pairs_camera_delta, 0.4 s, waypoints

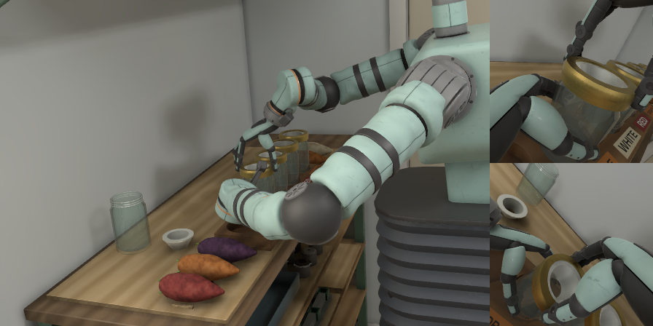R 27 8 1306, 9 95 30, -93 -3 36, 71, tips 12 -2 105, 18 82 106, 4 81 105. L 32 71 1323, 65 13 75, 73 14 -67, 69, tips 11 0 104, 18 -81 105, 4 -81 106. Base. Camera 539, -9 -95 -30

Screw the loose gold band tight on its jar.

R: position x=+0 y=+1 z=+1 rotation rx=-0.4 ry=-4.6 rz=-1.5 grip=-2 thumb thumb_x=+0 thumb_y=-1 thumb_z=+0 index index_x=+0 index_y=+0 index_z=+1 middle middle_x=+0 middle_y=+0 middle_z=+1 | L: position x=-1 y=+0 z=-1 rotation rx=-0.1 ry=-1.2 rz=+0.1 grip=-1 thumb thumb_x=-1 thumb_y=+1 thumb_z=+0 index index_x=+0 index_y=-1 index_z=+0 middle middle_x=+0 middle_y=-1 middle_z=+0 | base forward=+0 left=+0 turn_left=+0.0
